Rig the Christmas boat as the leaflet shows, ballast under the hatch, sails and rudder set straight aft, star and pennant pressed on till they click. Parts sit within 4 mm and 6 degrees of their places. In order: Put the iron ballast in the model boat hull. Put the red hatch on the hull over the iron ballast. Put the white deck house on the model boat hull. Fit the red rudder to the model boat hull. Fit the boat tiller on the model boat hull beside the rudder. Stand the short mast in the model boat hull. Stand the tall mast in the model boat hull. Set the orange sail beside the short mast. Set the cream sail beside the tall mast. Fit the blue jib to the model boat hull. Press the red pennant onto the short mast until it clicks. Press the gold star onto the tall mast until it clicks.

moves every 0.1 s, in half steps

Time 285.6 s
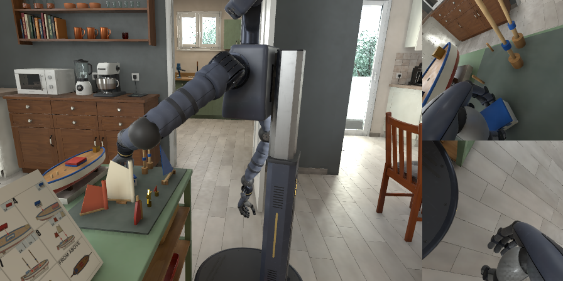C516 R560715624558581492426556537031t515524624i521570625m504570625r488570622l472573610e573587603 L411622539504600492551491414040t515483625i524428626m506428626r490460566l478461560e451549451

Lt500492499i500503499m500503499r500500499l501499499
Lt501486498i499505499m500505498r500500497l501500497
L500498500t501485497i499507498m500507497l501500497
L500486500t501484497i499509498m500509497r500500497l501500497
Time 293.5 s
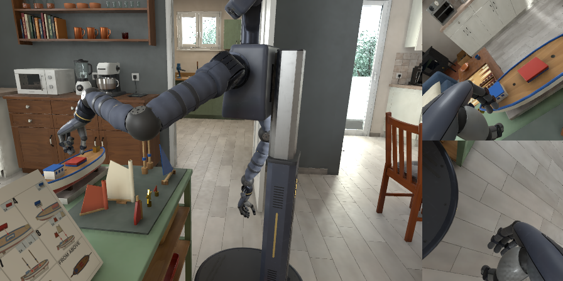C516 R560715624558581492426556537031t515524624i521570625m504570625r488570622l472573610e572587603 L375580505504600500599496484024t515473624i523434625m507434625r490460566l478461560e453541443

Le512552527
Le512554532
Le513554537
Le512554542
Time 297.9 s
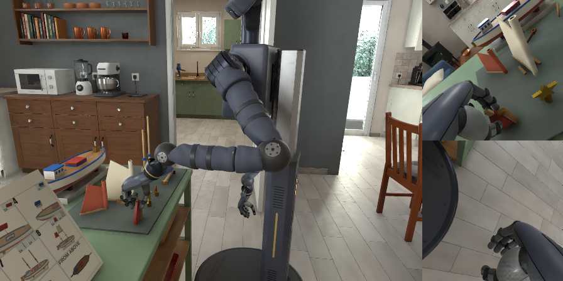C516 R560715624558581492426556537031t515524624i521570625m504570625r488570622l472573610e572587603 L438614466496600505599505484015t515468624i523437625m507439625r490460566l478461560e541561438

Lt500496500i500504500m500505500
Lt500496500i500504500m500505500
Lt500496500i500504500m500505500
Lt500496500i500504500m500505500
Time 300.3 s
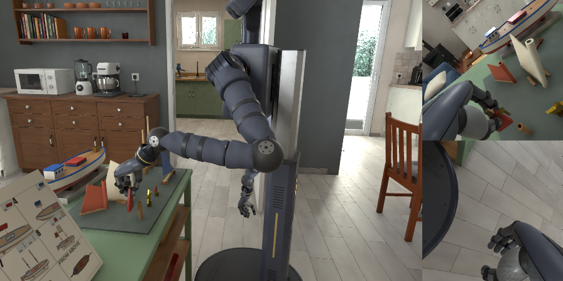C516 R560715624558581492426556537031t515524624i521570625m504570625r488570622l472573610e572587603 L431602466496600505599505484003t516463624i524444625m507445625r490458556l478459551e535559434

L405480494
L398476495
L397476496
L395478494498500501500
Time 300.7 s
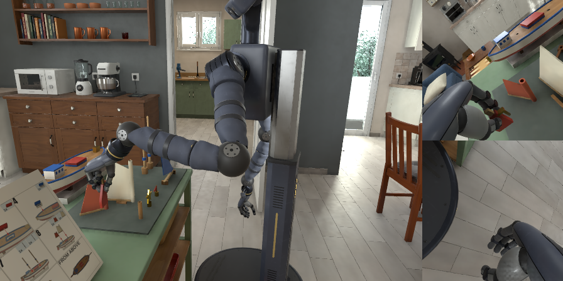C516 R560715624558581492426556537031t515524624i521570625m504570625r488570622l472573610e572587603 L409597464496600505599505484003t516463624i524444625m507445625r490458556l478459551e512560430

L395480494
L395482497498502501500
L395486500
L395490503
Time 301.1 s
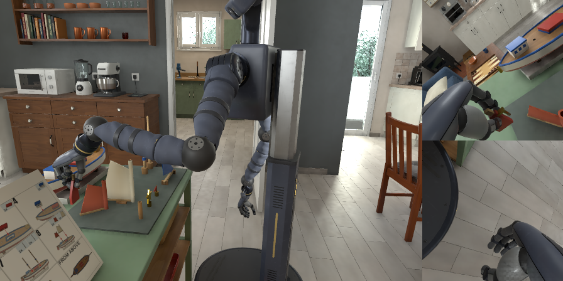C516 R560715624558581492426556537031t515524624i521570625m504570625r488570622l472573610e572587603 L387594464496600504598504483003t516463624i524444625m507445625r490458556l478459551e490557430

L393494504
L395498506498500501500
L394500508
L396500520498502504500
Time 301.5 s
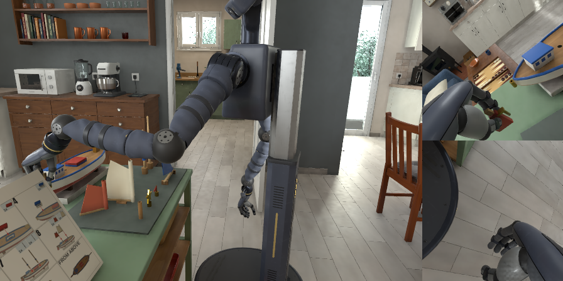C516 R560715624558581493426556537031t515524624i521570625m504570625r488570622l472573610e572587603 L364593465497600503598504483003t516463624i524444625m507445625r490458556l478459551e469555439

L401500534498502504500
L418502554497504503500
L438504569497504503500
L463514555497502503500
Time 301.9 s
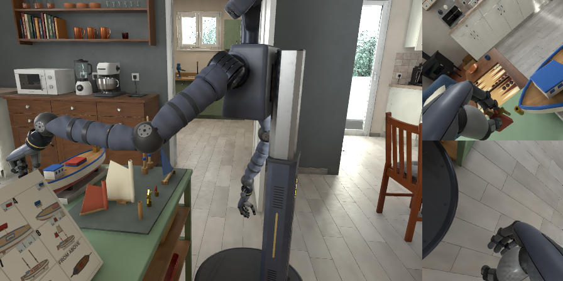C516 R560715624558581492426556537031t515524624i521570625m504570625r488570622l472573610e572587603 L348594476496600502598505481003t516463624i524444625m507445625r490458556l478459551e453553454

L482524531
L493518511
hold
L501502502
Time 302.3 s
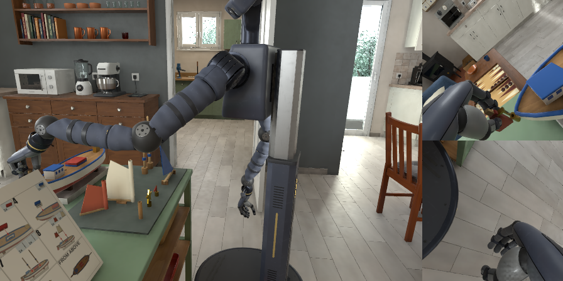C516 R560715624558581492426556537031t515524624i521570625m504570625r488570622l472573610e572587603 L346597478495600501598505481003t516463624i524444625m507445625r490458556l478459551e451554458

hold
hold
hold
L500506500498500501500
L500512503
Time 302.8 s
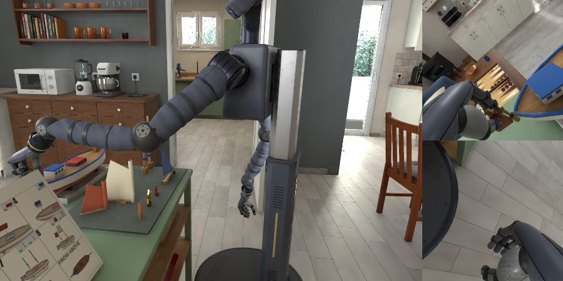C516 R560715624558581492426556537031t515524624i521570625m504570625r488570622l472573610e572587603 L346597478494600501598506481003t516463624i524444625m507445625r490458556l478459551e451554458

L500516503
L500514500
L502514499
L500516500
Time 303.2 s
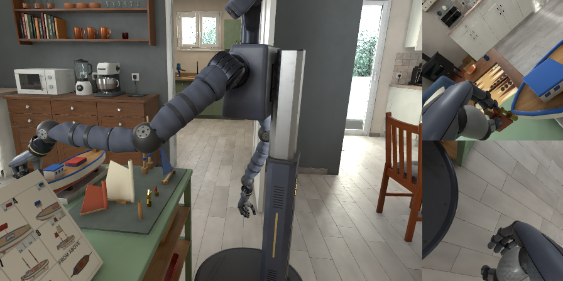C516 R560715624558581492426556537031t515524624i521570625m504570625r488570622l472573610e572587603 L347600478494600501598506481003t516463624i524444625m507445625r490458556l478459551e451555459

L500520500
L500520500
L500520500
L500516500
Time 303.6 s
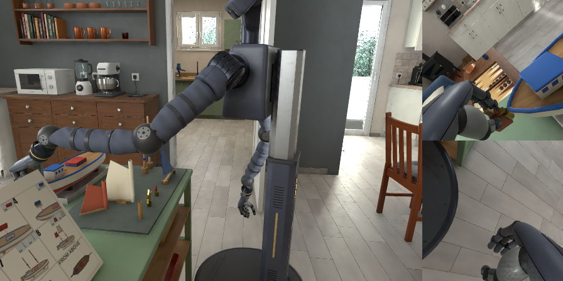C516 R560715624558581492426556537031t515524624i521570625m504570625r488570622l472573610e572587603 L346605478494600501598506481003t516463624i524444625m507445625r490458556l478459551e451556460

L500510500
hold
hold
Lt502489497i499505499m499507497
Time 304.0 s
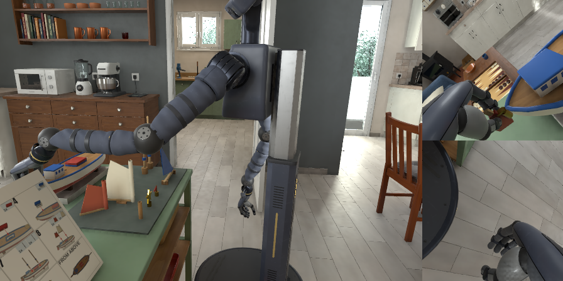C516 R560715624558581492426556537031t515524624i521570625m504570625r488570622l472573610e572587603 L346606478494600501598506481003t516463624i524444625m507445625r490458556l478459551e451556461

Lt501496499i500502499m500502499
Lt500501500i500499500m500499500
Lt500502500i500498500m500498500
Lt500503500i500497500m500497500
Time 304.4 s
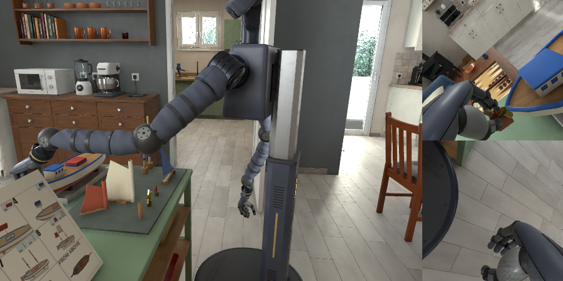C516 R560715624558581492426556537031t515524624i521570625m504570625r488570622l472573610e572587603 L346606478494600501598506481007t516465625i524443625m507444626r490458556l478459551e451556461

Lt500504500i500496500m500496500
Lt500508500i500492500m500490500r500500503l500500503
Lr500501504l500501503
Li500495500r500502507l501502506
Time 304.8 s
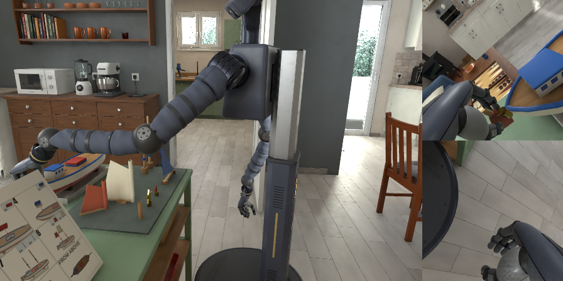C516 R560715624558581492426556537031t515524624i521570625m504570625r488570622l472573610e572587603 L346606478494600501598506481021t516472625i524436625m507435626r490458558l478459553e451556461

Lt499501499r500500504
Lr500500504l500500503
Lr500500502l500500502
Lr500500502
Lr500500502
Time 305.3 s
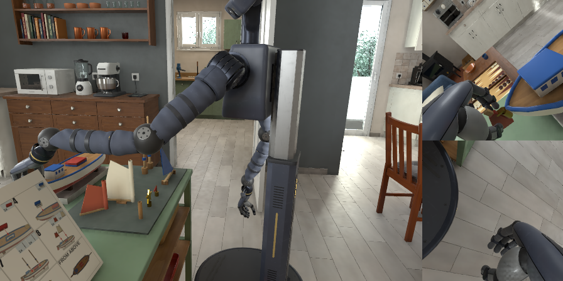C516 R560715624558581492426556537031t515524624i521570625m504570625r488570622l472573610e572587603 L346606478494600501598506481024t515473624i524434625m507433626r490459565l478461559e451556461

Ll501500501
Lr500501501
hold
L500496500
L500476500
L503454500500502500500t500501500m499501499
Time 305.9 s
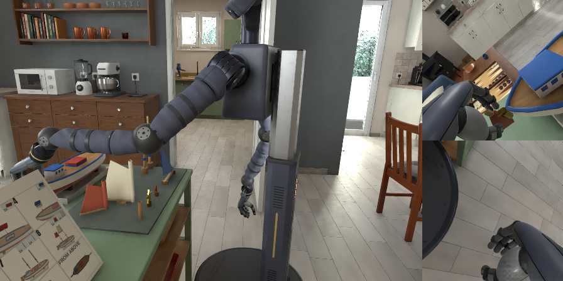C516 R560715624558581492426556537031t515524624i521570625m504570625r488570622l472573610e572587603 L346604478494600501598506481024t515473624i524434625m507433626r490460566l479461559e451556460

L509438498500504500500t501497500i500502500m499503499
L519432497500510500500t500499500i500500501m500501500
L540436500499522498500t501496500i500502500m500502500
L561442501499532498500t500501500i500499500m500499500
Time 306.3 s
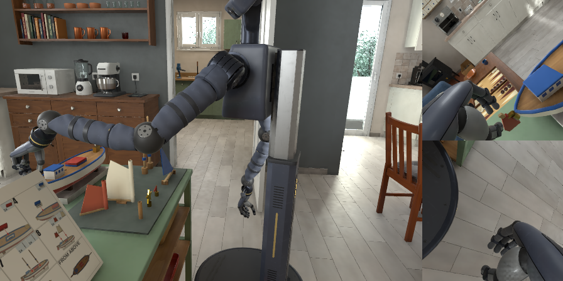C516 R560715624558581492426556537031t515524624i521570625m504570625r488570622l472573610e572587603 L351591478494600500596506472021t515471624i524434626m506435625r490460566l479461559e454553453

L572448502499538498500m500499500
L574450500499540498500i500499500
L574450500500540497500
L574450503500538497500
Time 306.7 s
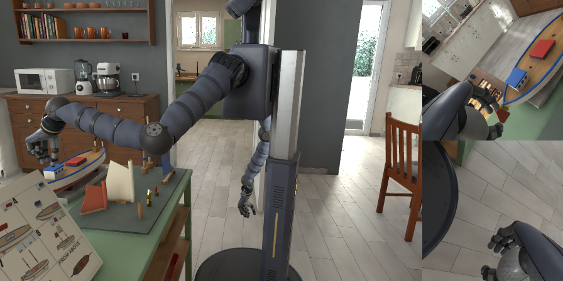C516 R560715624558581492426556537031t515524624i521570625m504570625r488570622l472573610e572587603 L366580478495600501585505447023t515472624i524434625m506434625r490460566l479461559e462550441

L574450503500540497500
L574450500500540497500
L574450500500540497500
L574452500499540498500
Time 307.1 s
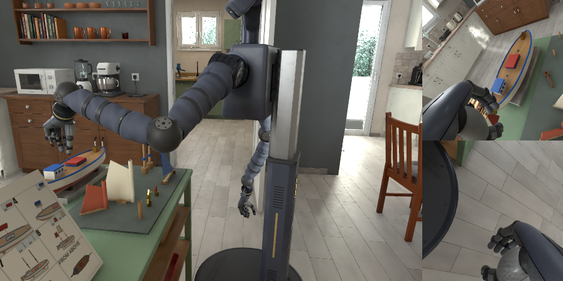C516 R560715624558581492426556537031t515524624i521570625m504570625r488570622l472573610e572587603 L382569479495600501566504425023t515472624i524434625m506434625r490460566l479461559e469544432

L574450500499540498500
L572450502500538497500
L569452501500538497500
L564456501500536497500
